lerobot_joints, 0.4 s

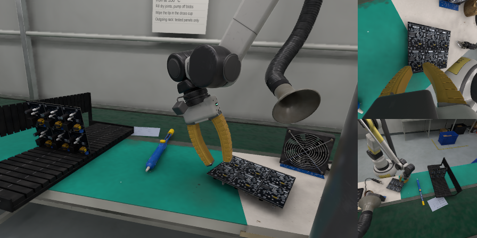R joints -46 34 150 -12 113 61, 333 239 54, -13 -42 -90, -27 -86 44, 31. Torso joints 27. Camera -120 290 282, 96 13 -26, 15 -99 6
{"j1.pos": -45.9, "j2.pos": 34.0, "j3.pos": 149.5, "j4.pos": -12.4, "j5.pos": 113.1, "j6.pos": 60.9, "grip.pos": 28, "t1.pos": 27.1}

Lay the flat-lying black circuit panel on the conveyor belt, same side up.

{"j1.pos": -40.7, "j2.pos": 39.3, "j3.pos": 149.2, "j4.pos": -13.4, "j5.pos": 113.3, "j6.pos": 58.5, "grip.pos": 27, "t1.pos": 27.1}
